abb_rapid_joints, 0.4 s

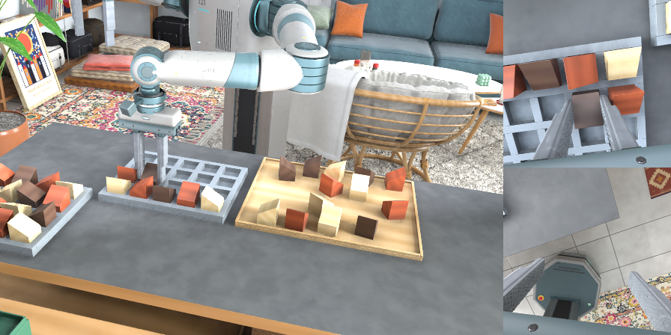R joints 108 29 -80 109 -69 102 -96, 514 -93 257, 0 0 -100, 0 -100 0, 128. L joints 87 46 -87 91 88 -90 72, 660 308 39, 0 0 -100, 46 -89 0, 39. Torso joints 620. Base. Camera 1329 1114 620, -70 -54 -47, -64 77 7
T_ROB_R: MoveAbsJ [107.5,28.5,-80.3,108.7,-69.3,101.7,-96.4], vmax, fine, tool0;
T_ROB_R: g_MoveTo 128.0;
T_ROB_L: MoveAbsJ [86.9,45.6,-87.4,90.5,87.6,-90.1,72.3], vmax, fine, tool0;
T_ROB_L: g_MoveTo 38.8;
Set_torso [619.9];
Set_base [0.0,0.0,0.0];

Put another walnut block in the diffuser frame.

T_ROB_L: MoveAbsJ [86.8,45.6,-87.4,90.6,87.7,-90.1,72.3], vmax, fine, tool0;
T_ROB_L: g_MoveTo 53.8;
Set_base [0.0,-0.2,0.0];
